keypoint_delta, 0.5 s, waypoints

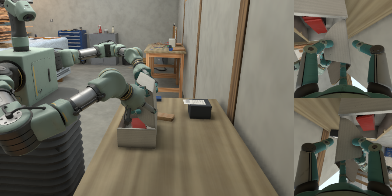R 0 319 862, 45 58 68, -71 -23 66, 55, tips 0 -36 147, 30 18 147, -31 17 147. L 17 320 1101, 36 58 -73, 79 23 57, 57, tips 0 36 147, 32 -18 147, -32 -17 147. Base. Camera 503, 0 31 95, 100 -1 0

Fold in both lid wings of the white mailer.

R491513510515482502513473510t500500500i501503501m500500500 L490512492514483495511474487t500500500i501497500m502500500 B500500500
